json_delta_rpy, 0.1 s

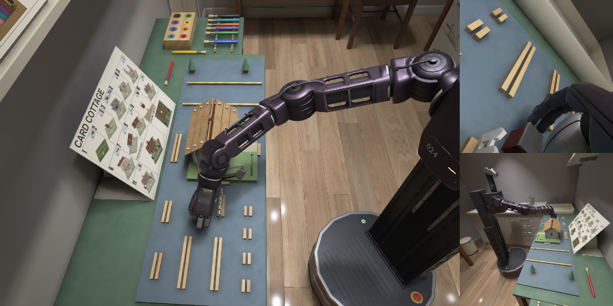R 663 -176 42, 15 -10 -98, 57 82 0, 35, tips 12 16 104, 20 63 105, 5 63 105, -8 34 56, -18 33 50. Base. Camera 709 240 877, -18 -58 -80, -93 36 -5

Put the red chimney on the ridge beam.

{"arm": {"position": {"x": -0.1, "y": 0.0, "z": -0.8}}}
